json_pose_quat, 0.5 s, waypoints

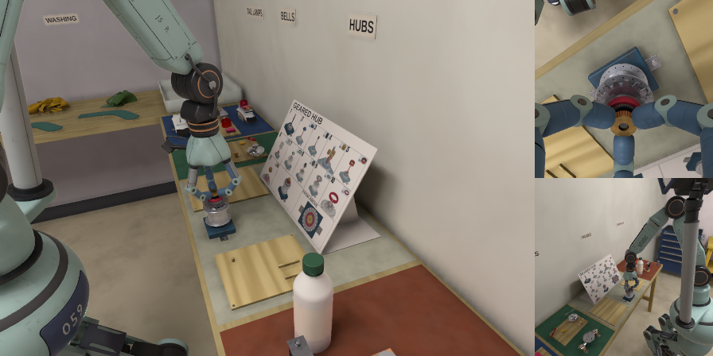R 282 216 90, 0 0 -100, 67 75 0, 16, tips 0 -16 132, 14 8 132, -13 8 132. Base. Camera 426 -438 490, -3 87 -48, 100 0 -6
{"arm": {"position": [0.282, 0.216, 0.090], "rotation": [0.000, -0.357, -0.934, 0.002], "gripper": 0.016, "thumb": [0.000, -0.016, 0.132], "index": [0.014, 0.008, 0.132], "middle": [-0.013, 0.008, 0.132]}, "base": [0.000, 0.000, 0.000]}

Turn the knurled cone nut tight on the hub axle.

{"arm": {"position": [0.282, 0.215, 0.090], "rotation": [-0.003, -0.818, -0.575, 0.000], "gripper": 0.001, "thumb": [0.000, -0.011, 0.128], "index": [0.005, 0.004, 0.127], "middle": [-0.006, 0.003, 0.126]}}
